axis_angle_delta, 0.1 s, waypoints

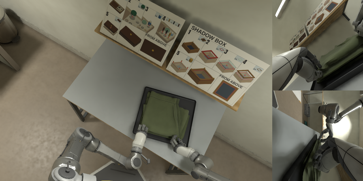R 444 -272 858, 76 25 -60, -18 97 17, 8, tips 17 39 134, 24 62 135, 6 64 135, -11 63 131. L 457 -56 857, 66 -2 -75, -75 3 -66, 8, tips 17 -39 134, 25 -63 135, 7 -63 135, -11 -63 131. Base. Camera 166 48 2322, 34 0 -94, 21 -97 8

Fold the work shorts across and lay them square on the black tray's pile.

right position: 0.0 0.0 0.0; gripper: 1.3; thumb: -0.1 -0.4 0.1; index: 0.1 0.2 0.0; middle: 0.0 0.2 0.0; ring: 0.0 0.2 0.0
left position: 0.0 0.0 0.0; gripper: 1.3; thumb: -0.1 0.4 0.1; index: 0.0 -0.2 0.0; middle: 0.0 -0.2 0.0; ring: 0.0 -0.2 0.0
base: 0.0 -0.1 0.0
